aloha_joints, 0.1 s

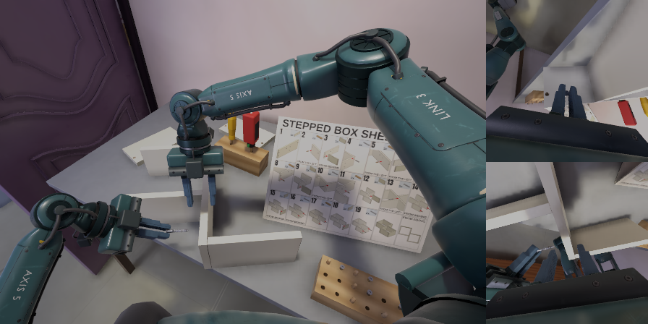R joints 100 20 -114 83 -59 76 72, 445 -66 171, -30 9 -95, -31 -95 0, 40. L joints 25 17 -26 97 -112 87 100, 441 34 106, -4 -72 -69, 91 -31 28, 8. Torso joints 406. Base. Head -22 42. Camera 107 -31 580, 69 -28 -67, -37 -93 0
[0.435, 0.305, -0.450, 1.688, -1.955, 1.527, 1.751, 0.08, 1.739, 0.354, -1.988, 1.453, -1.038, 1.330, 1.253, 0.36, 0.406, 0.000, 0.000, 0.000, -0.382, 0.733]

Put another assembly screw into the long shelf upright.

[0.438, 0.292, -0.454, 1.619, -1.944, 1.528, 1.767, 0.00, 1.739, 0.355, -1.988, 1.453, -1.038, 1.330, 1.252, 0.36, 0.406, 0.000, 0.000, 0.000, -0.382, 0.733]
